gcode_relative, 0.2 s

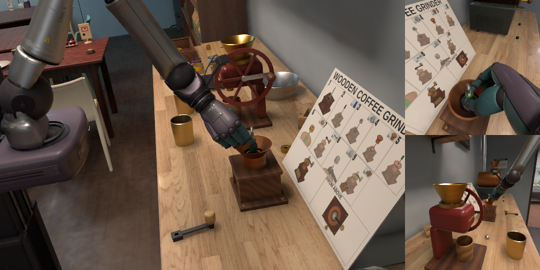R 560 -59 1065, 58 6 -81, 9 -100 0, 4, tips 15 34 124, 16 61 125, 7 45 63, -10 43 56, -21 40 52. Base. Camera 388 -912 1555, 6 88 -47, 98 -13 -12

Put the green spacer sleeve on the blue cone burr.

G91 G1 X0.0 Y0.0 Z0.0 A0.0 B0.0 C0.0 S7.2
M100 (thumb) 0.1 -6.5 1.1
M100 (index) -0.4 6.8 1.0
